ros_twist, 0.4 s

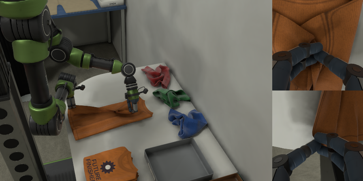R 171 114 54, 1 0 -100, 0 -100 0, 0, tips 0 -3 142, 12 3 145, -12 5 144. L 482 2 29, 1 -1 -100, 3 -100 1, 0, tips 0 3 141, 12 -1 143, -12 -7 145. Base. Camera 147 -1087 1152, 23 72 -65, 95 -30 0

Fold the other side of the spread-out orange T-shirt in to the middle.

right_twist: {linear: {x: -0.003, y: 0.077, z: -0.019}, angular: {x: 0.52, y: -0.09, z: 0.00}}
right_gripper: {position: 0.000}
right_thumb: {thumb_x: 0.000, thumb_y: 0.000, thumb_z: 0.000}
right_index: {index_x: 0.000, index_y: 0.000, index_z: 0.000}
right_middle: {middle_x: 0.000, middle_y: 0.000, middle_z: 0.000}
left_twist: {linear: {x: 0.000, y: 0.001, z: 0.000}, angular: {x: 0.00, y: 0.00, z: 0.00}}
left_gripper: {position: 0.000}
left_thumb: {thumb_x: 0.000, thumb_y: 0.000, thumb_z: 0.000}
left_index: {index_x: 0.000, index_y: 0.000, index_z: 0.000}
left_middle: {middle_x: 0.000, middle_y: 0.000, middle_z: 0.000}
cmd_vel: {linear: {x: 0.000, y: 0.000}, angular: {z: 0.000}}
